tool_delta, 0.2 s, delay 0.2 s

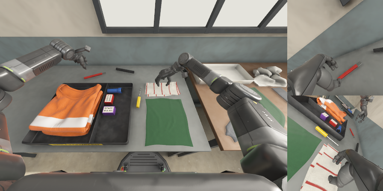R 141 514 487, 0 100 0, -100 0 6, 44, tips 15 18 124, 24 76 125, 6 77 125, -10 41 66, -21 39 60. L -409 410 572, -4 99 14, 33 14 -93, 34, tips 15 -22 124, 24 -71 125, 6 -71 125, -10 -41 66, -22 -39 59. Base. Head 0 50. Camera 561, 0 80 60, 100 0 0

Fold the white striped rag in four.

R497503521500500505501t500500500i500500500m500500500r500500500l500500500 L500500500500500500501t500501500i500499500m500499500r500500500l500500500 B500500500
